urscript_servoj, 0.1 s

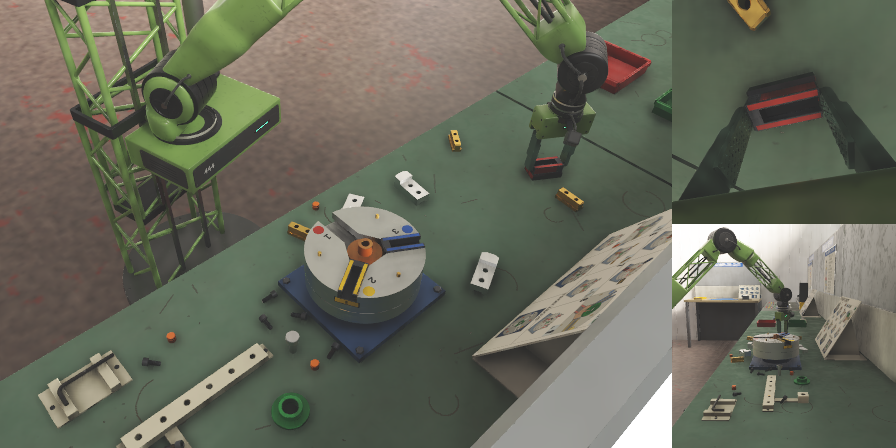R joints -17 40 92 0 47 63, 872 255 27, 0 0 -100, -72 -70 -1, 69. Torso joints 567. Base. Camera 1010 -822 838, -36 59 -72, 84 54 2
servoj([-0.3033, 0.6999, 1.6138, 0.0013, 0.8226, 1.1020])
rq_move(86)
set_torso([0.567])
set_base([0.000, 0.000, 0.0000])

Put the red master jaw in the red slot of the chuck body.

servoj([-0.3034, 0.6918, 1.6097, 0.0012, 0.8341, 1.1020])
rq_move(111)
set_base([0.000, 0.000, 0.0001])
